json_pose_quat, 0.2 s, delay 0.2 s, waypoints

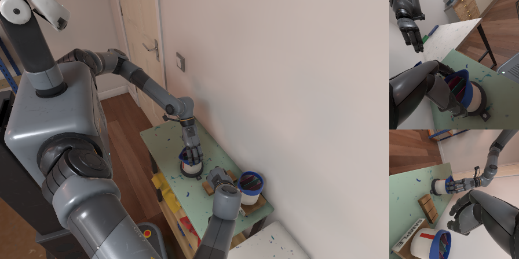R 479 -126 193, 60 23 -76, -31 95 5, 12, tips 17 32 123, 25 61 124, 6 61 125, -13 40 67. L 425 113 109, 7 -1 -100, 3 100 -1, 92, tips 16 5 124, 29 -104 124, 6 -104 124, -17 -97 121. Camera 209 -550 951, 24 67 -70, 95 -32 1
{"right": {"position": [0.479, -0.126, 0.193], "rotation": [0.335, -0.138, 0.929, 0.075], "gripper": 0.012, "thumb": [0.017, 0.032, 0.123], "index": [0.025, 0.061, 0.124], "middle": [0.006, 0.061, 0.125], "ring": [-0.013, 0.040, 0.067]}, "left": {"position": [0.425, 0.113, 0.109], "rotation": [0.033, 0.017, 0.999, -0.003], "gripper": 0.092, "thumb": [0.016, 0.005, 0.124], "index": [0.029, -0.104, 0.124], "middle": [0.006, -0.104, 0.124], "ring": [-0.017, -0.097, 0.121]}}

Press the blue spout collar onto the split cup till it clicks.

{"right": {"position": [0.479, -0.126, 0.192], "rotation": [0.335, -0.136, 0.929, 0.079], "index": [0.025, 0.062, 0.125], "ring": [-0.013, 0.041, 0.065]}, "left": {"position": [0.425, 0.114, 0.108], "rotation": [0.033, 0.017, 0.999, 0.001], "gripper": 0.096, "thumb": [0.017, 0.018, 0.118], "index": [0.030, -0.116, 0.117], "middle": [0.006, -0.115, 0.120], "ring": [-0.018, -0.113, 0.118]}}
